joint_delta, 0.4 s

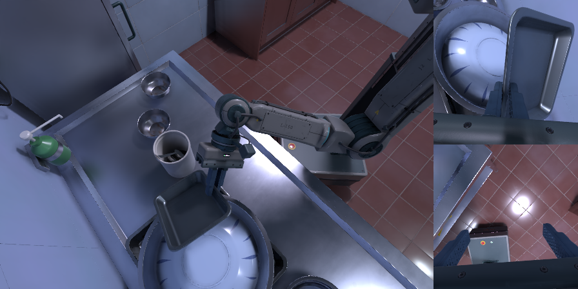R joints 48 0 68 0 -116 0, 724 -239 299, 0 0 -100, 0 -100 0, 110. L joints 21 22 90 -25 -93 -76, 614 556 266, 20 73 -65, 85 20 49, 10. Torso joints 919. Camera 568 701 847, 7 -43 -90, -100 -7 -4

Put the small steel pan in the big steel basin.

R500500499500500500500 L419648481792643669490
